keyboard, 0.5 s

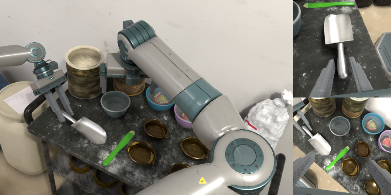R 12 647 682, -3 93 38, 100 0 8, 128. L -212 936 813, 46 77 -45, -53 -17 -83, 35. Camera 961, 7 70 71, 99 -10 0

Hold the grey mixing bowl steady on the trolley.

L> x35
